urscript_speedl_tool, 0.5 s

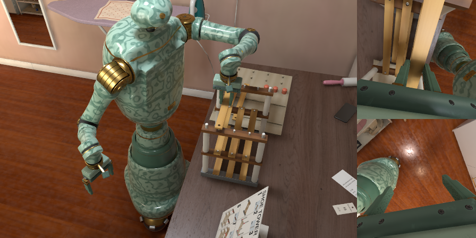R -363 1185 855, 0 100 0, -60 0 -80, 110. L 171 963 1095, -1 100 -1, -96 0 28, 29. Base. Camera 1305, -2 70 72, 100 3 0

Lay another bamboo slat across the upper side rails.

speedl(in_tool([0.000, 0.000, 0.000, 0.00, 0.00, 0.00]), a=5) # right
rq_move(0) # right
speedl(in_tool([-0.002, 0.001, 0.023, 0.00, 0.00, 0.00]), a=5) # left
rq_move(254) # left
set_base([0.000, 0.000, 0.000])
